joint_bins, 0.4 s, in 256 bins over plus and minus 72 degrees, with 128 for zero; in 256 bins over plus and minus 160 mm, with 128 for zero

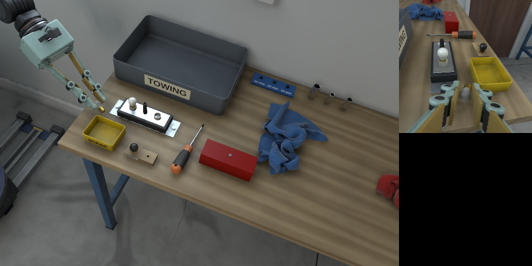R joints -51 55 135 -121 61 12, 634 334 49, 81 -20 -56, -26 -97 -2, 23. Torso joints 166. Camera 1084 -180 825, -12 57 -81, 92 37 12

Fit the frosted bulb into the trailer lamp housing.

129 117 115 161 113 134 19 128
